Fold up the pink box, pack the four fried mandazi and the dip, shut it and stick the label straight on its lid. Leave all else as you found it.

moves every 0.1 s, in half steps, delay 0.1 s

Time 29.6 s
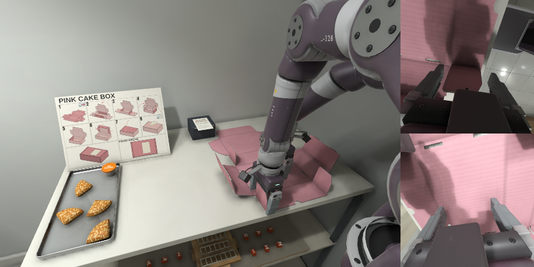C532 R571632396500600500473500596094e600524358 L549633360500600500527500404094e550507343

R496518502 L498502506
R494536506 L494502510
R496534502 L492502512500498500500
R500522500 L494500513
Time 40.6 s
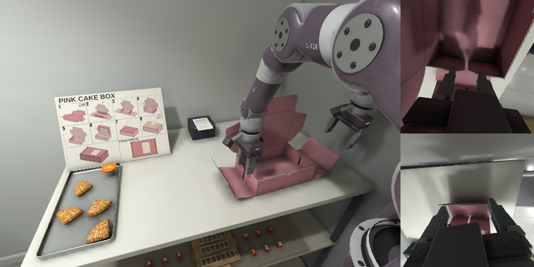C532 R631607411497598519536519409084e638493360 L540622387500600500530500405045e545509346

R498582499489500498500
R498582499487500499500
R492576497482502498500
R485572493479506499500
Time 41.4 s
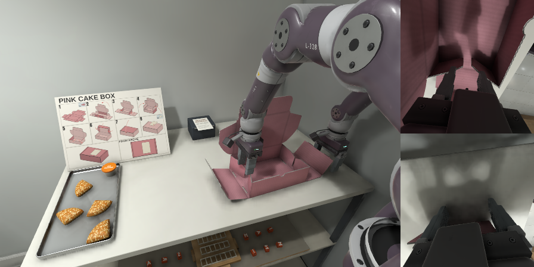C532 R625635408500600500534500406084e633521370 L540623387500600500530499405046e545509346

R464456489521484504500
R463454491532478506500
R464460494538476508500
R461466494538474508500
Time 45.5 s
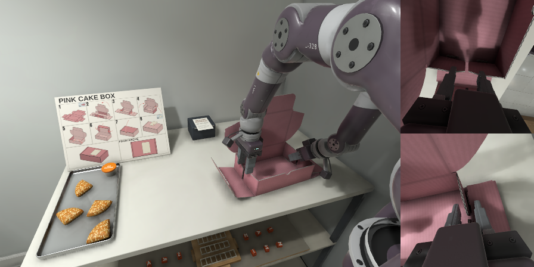C532 R597630414480574564595500530031e617521358 L540622388500600501530500405045e545509346

R514424464483496504500
R518434464470498495511
R523446465459500486500
R525454464449500479511
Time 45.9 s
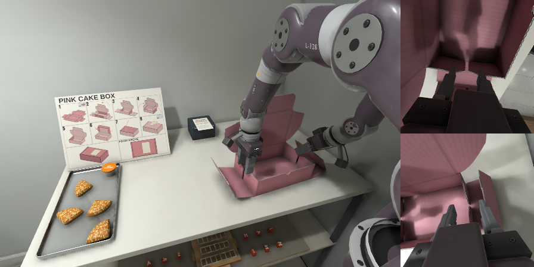C532 R600615406477581554595505532049e621503354 L540622388500600501530501405045e545509346

R527456465446504477500
R532456473450512482508
R542466494464544496500
R551476516480578506507
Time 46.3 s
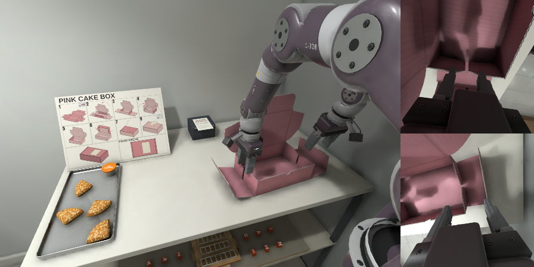C532 R606605399492597521596502527068e624490353 L540622388500600501530500405045e545509346

R558482525490592508500
R558488528494596510504
R556500528500596512500
R551514528504594512505
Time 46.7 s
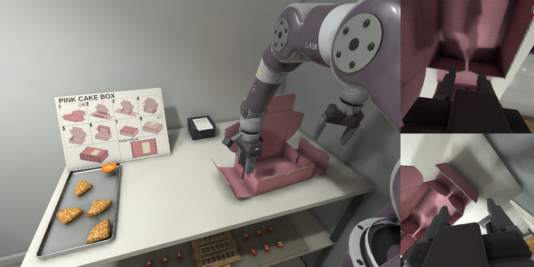C532 R618601404496599514592509462079e631488356 L540622388500600501530501405045e545509346

R549520527506594513500
R547518523506586513500
R529510514504552509500
R508502505502518504500
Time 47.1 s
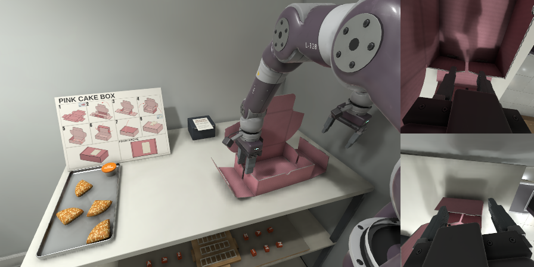C532 R630605410497598519544518412084e637492359 L540622388500600501530500405045e545509346

R500498500
hold
R498504499
R498534503495498497500
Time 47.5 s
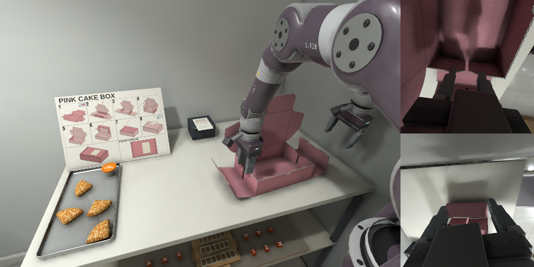C532 R631605411497598520537520409084e638492360 L540622388500600501530501405045e545509346

R496566510489496495500
R497582512488496497500
R495582511488498497500
R489578502483502496500
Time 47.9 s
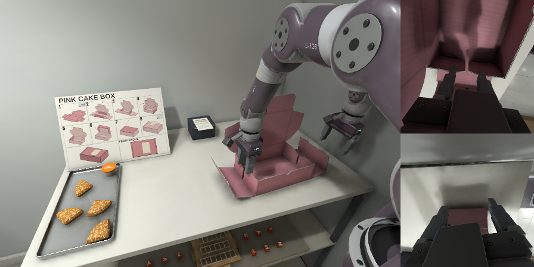C532 R631618413499599513539513409084e637504366 L540622388500600501530500405045e545509346

R480572494481504497500
R473560490487504499500
R470544488
R474520488500500500500
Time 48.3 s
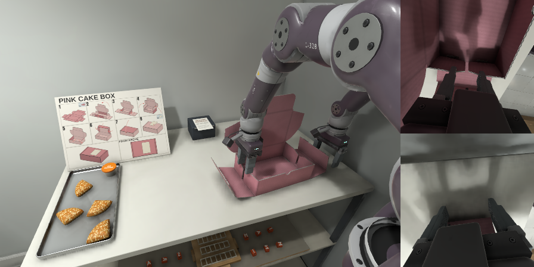C532 R627634412501600500537500407084e633521371 L540622388500600501530500405045e545508346

R483498494
R482476495508496503500
R478458493514490504500
R471452489523482505500
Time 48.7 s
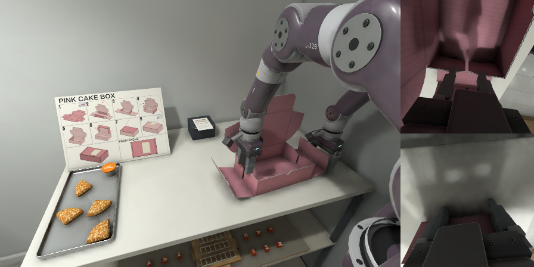C532 R622635411501600503537502407084e630521370 L540622388500600500530500405045e545509346

R465456487532476506500
R464464489535476505500
R465470492533476504500
R455474488528474504500
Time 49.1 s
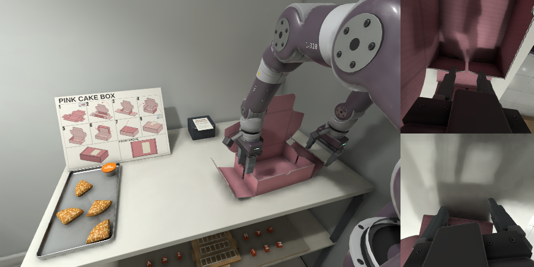C532 R616625409495597525550524417084e628508363 L540622388500600500530500405045e545509346

R440478483525472502497
R432490480522466500500
R435508482518458495490
R445522493517450487500
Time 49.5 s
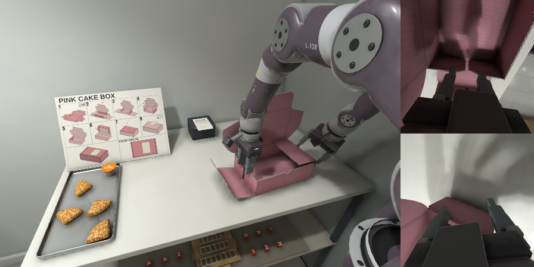C532 R604620408486590542565540436081e627512345 L540622388500600500530500405045e545509346

R459524509522446483500
R475516510517458487500
R489516498505480492500
R495516492
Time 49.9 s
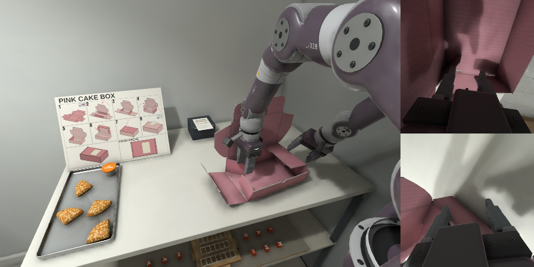C532 R596622409479584549586541468073e627521340 L540622388499600502531502405047e545509346

R496516491498496496500
hold
hold
hold
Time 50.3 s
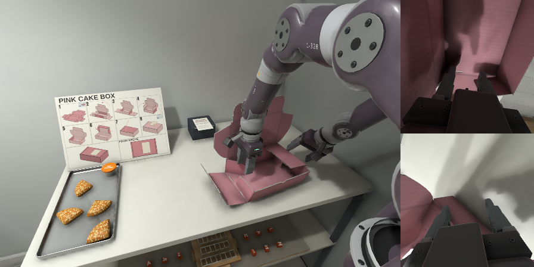C532 R596622410478584550586541470074e627522339 L540623388499600502531502405047e545509346

hold
R496514491496496495490
R495516492498492492500e492506509
R493516496500486488500e492510509
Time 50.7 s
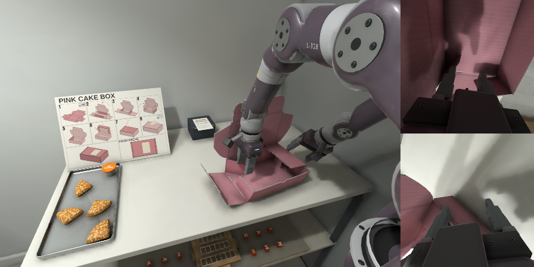C532 R596622410477583550586541471063e627522339 L540623388499600502531502405046e545509346

R495518497503484488500e492510509
R492518497503482488500e494514506 Le500508507
R489518498503482488500e493514507
R490518501505482489500e491510511
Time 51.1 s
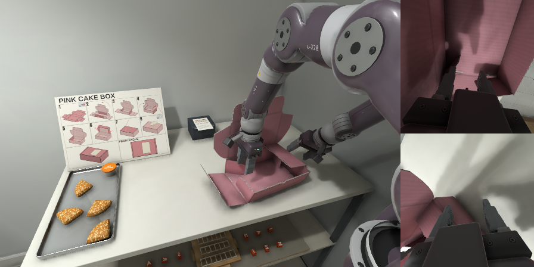C532 R595623411477583552591537482062e627523339 L540622388499600502531502405047e545509346

R490518501505484489494e492512509 Le498512503
R489518502512476481500e487510509
R488516507521462471493e488514507 Le498510506
R486508510531446463500e486510510
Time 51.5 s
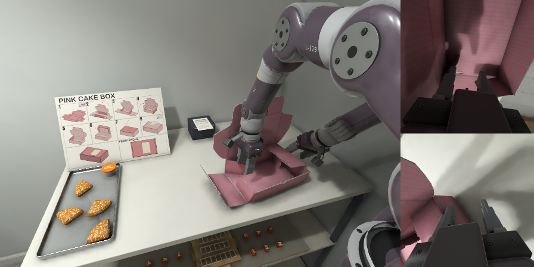C532 R594624412478581554596529496049e626526339 L540623388499600502531502405046e545509346

R489508510534444458494e485508509
R497528501523460465500e484514514
R508550495510480478500
R511570490501492487500
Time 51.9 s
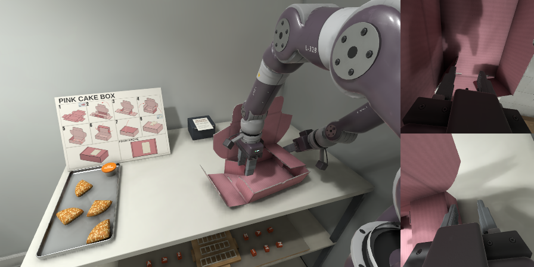C532 R591622416476573564595504531042e624526340 L540623387500600501530501405046e545509347

R506550506504498493496
R508532498
R510526495502502497487
R510522495
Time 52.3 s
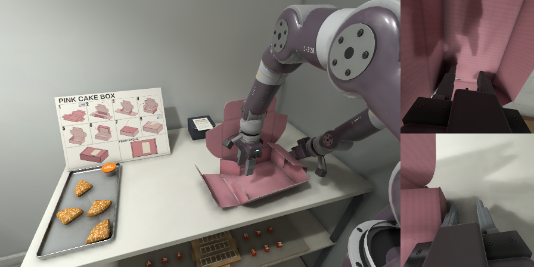C532 R592630416477575562594502533027e624533341 L540624387500600501530501405046e545509347

R514520497506500494483
R515520498506500494500
R517518499506502494492
R517518499
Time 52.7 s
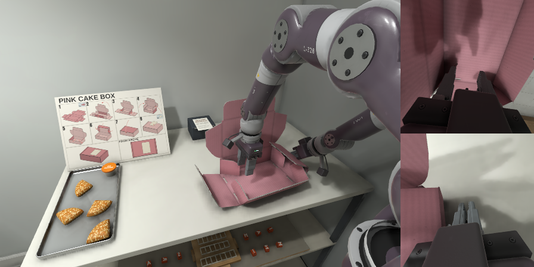C532 R594631416477576561594502534000e625533341 L540624387500600501530501405046e545509347

R513516499e497508508
R509510496e495502508
R506504494e493494507 Le500502500
R503500495507500497500
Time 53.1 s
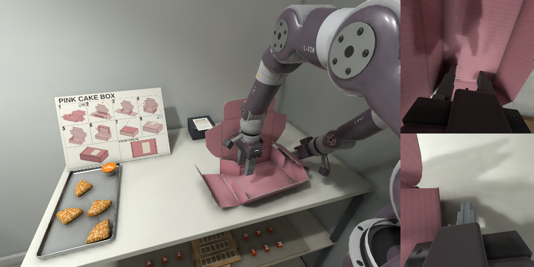C532 R596631417477576561594502533000e626533342 L540624388500600500530500405046e545509347

R504500493
hold
R503504495
hold
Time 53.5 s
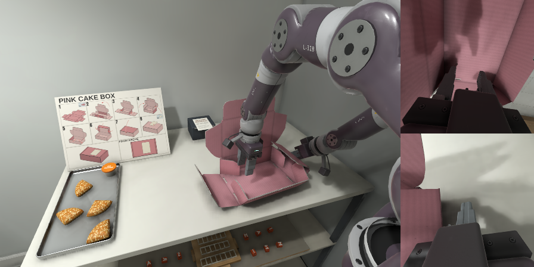C532 R595630417477575562594501534000e626532342 L540624387500600501530501405046e545509347

hold
R518490505501504498510
R534474514501508498530
R538462522501510498500
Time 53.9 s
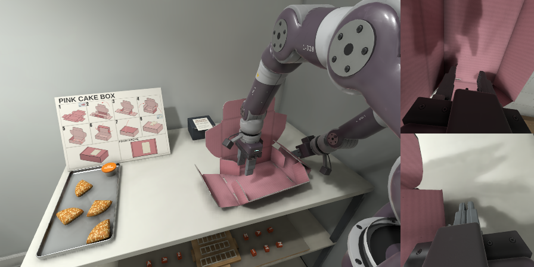C532 R598628418479575563595500532021e626531342 L540624388500600500530500405046e545509347

R539464518499510497520
R537462516499510497500
R535464515500510500500
R521478508
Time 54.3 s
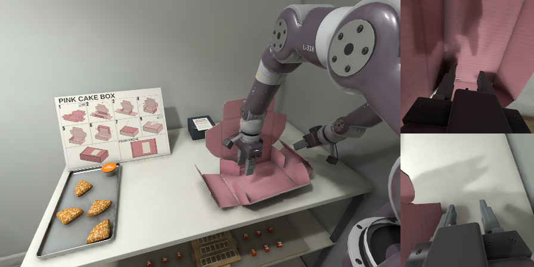C532 R606620422484575564597499525050e629524343 L540624387500600500530500405046e545509347

R507494500
hold
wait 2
R500498500
R500494504501500498500
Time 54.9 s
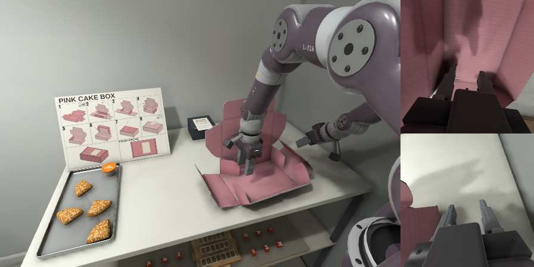C532 R608619423485575564597500523050e631522343 L540624387500600501530501405046e545509347

R499488509503500495500
R500484512505500492500
R502480515506498490500e494490510
R504476519506498487500e494490510 Le500508500
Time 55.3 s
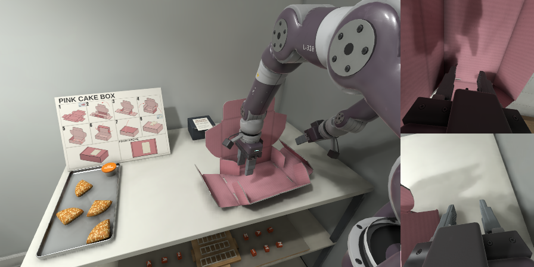C532 R607616425488574566597495524050e629520346 L540624388500600501530501405046e545509347

R507472519505500484500e490482515 Le501508498
R510470518505500482500e488478516 Le501508498
R512472515501500479500
R515472510496500476500e486476515
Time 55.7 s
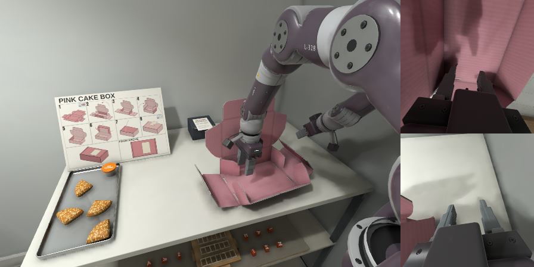C532 R609610430497573569595482524050e627516348 L540624387500600500530500405046e545509346

R517472504493500474500
R516474494489500472500e483470513
R515478481482500472500
R510482469476496475500e485468509
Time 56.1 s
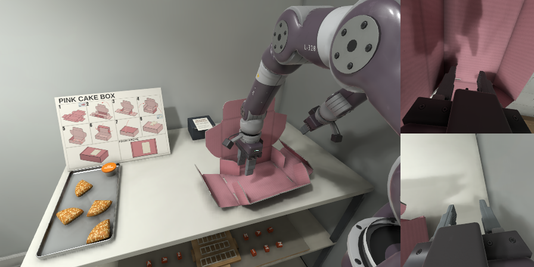C532 R613605430511576564590465526050e624509351 L540624387500600500530500405046e545509346

R507486459470494476500
R499486450465492480500e485466505
R488488440461488487500
R478490434459486493500e488466504 Le500506500
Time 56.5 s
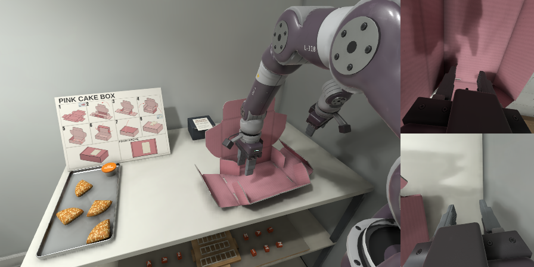C532 R613602421521586545582459540050e621501352 L540624387500600500530500405046e545510346

R470488431461484499500
R462486433462480504500
R460486436466480509500
R457486442468480513500
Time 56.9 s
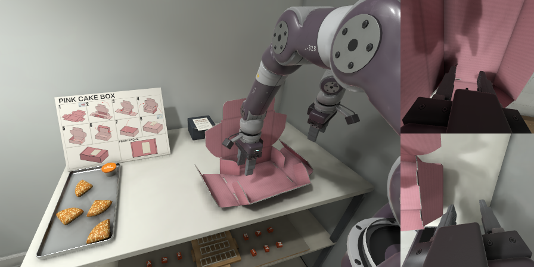C532 R606599406517596522575473561050e618493352 L540624388500600501530500405046e545510346

R458484447473482513500
R460484455479484515500
R464484463481486514500
R472486473488490511500
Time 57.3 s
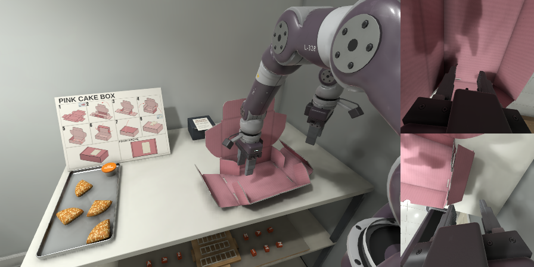C532 R597596396505600505567493573050e617488351 L540624388500600501530500405046e545510346

R481492481492492509500
R492496490
hold
hold
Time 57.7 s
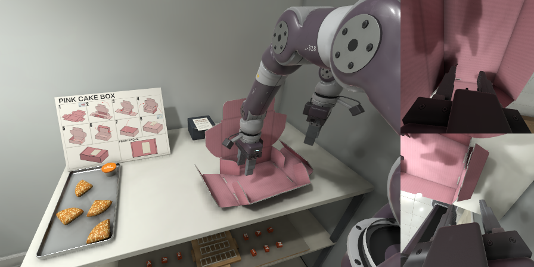C532 R594594392500600500564500577050e617487350 L540624388500600501530501405046e545510346

L500494496
L502484494
L502478497
R493498496500494500516 L500472496
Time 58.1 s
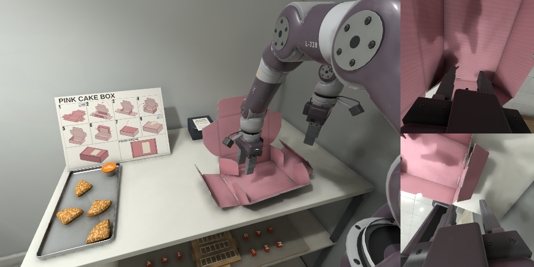C532 R593594392500600500564500577050e617487350 L540621387500600500530500405046e545508345

R459504498500466500500 L495456490
R421510497500436500531 L486440477500500500517
R404514494500424500500 L479450447500498500500
R404518491500424500538 L476470416498496499528
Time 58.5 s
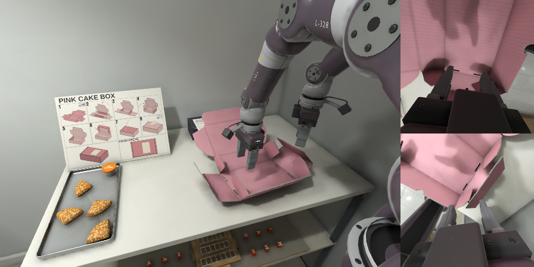C532 R582596392500600500536500593050e612490350 L538611383500600501531501405063e544499342

R409530487499426502500 L471488408497494501500
R414542483501430503530 L469508414497494501509
R427552484501440503500 L477540443
R440562486501452503500 L484562469
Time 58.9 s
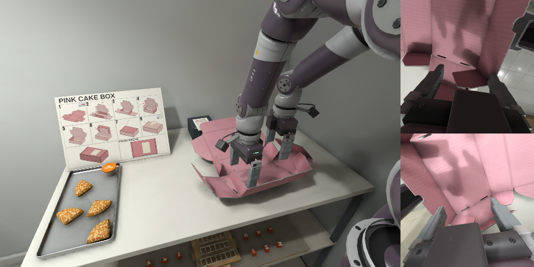C532 R562604389501600500483501598094e600501350 L532611365500600500535500406094e540491335

R468578491501474503500 L493546488
R490592496502490501500
R502596497
R505590496
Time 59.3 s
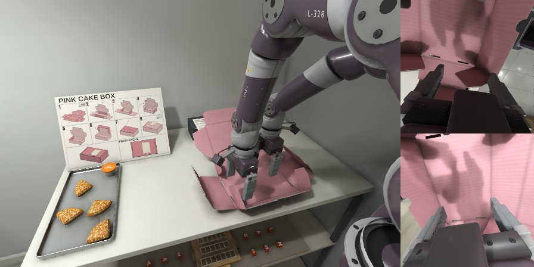C532 R556622388501600499465501594094e593517351 L530619363500600499534499406094e537497337

R504556498501502503500 L502498497
hold
hold
hold
